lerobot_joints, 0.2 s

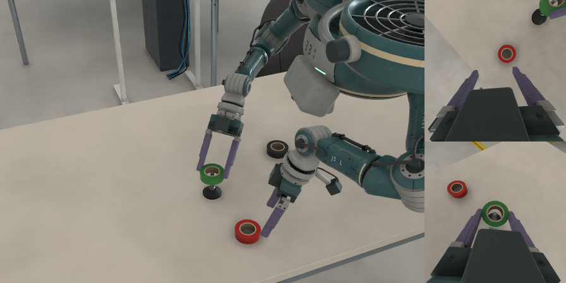R joints 2 46 -38 115 37 -40 -2, 328 -104 74, 50 50 -71, 71 -70 0, 59. L joints 64 53 -95 129 48 -67 47, 289 128 114, 25 -18 -95, -57 -82 0, 80. Torso joints 574. Camera 700 817 918, -30 -74 -60, -93 37 0
{"right_j1.pos": 1.8, "right_j2.pos": 45.6, "right_j3.pos": -38.3, "right_j4.pos": 114.6, "right_j5.pos": 37.0, "right_j6.pos": -39.8, "right_j7.pos": -2.1, "right_grip.pos": 74, "left_j1.pos": 64.4, "left_j2.pos": 53.4, "left_j3.pos": -95.2, "left_j4.pos": 128.8, "left_j5.pos": 48.3, "left_j6.pos": -67.5, "left_j7.pos": 47.3, "left_grip.pos": 100, "t1.pos": 574.2}

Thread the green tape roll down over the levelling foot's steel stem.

{"right_j1.pos": 1.6, "right_j2.pos": 43.2, "right_j3.pos": -40.5, "right_j4.pos": 108.0, "right_j5.pos": 36.6, "right_j6.pos": -34.8, "right_j7.pos": -5.1, "right_grip.pos": 62, "left_j1.pos": 64.4, "left_j2.pos": 53.4, "left_j3.pos": -95.2, "left_j4.pos": 128.8, "left_j5.pos": 48.3, "left_j6.pos": -67.5, "left_j7.pos": 47.3, "left_grip.pos": 100, "t1.pos": 574.2}
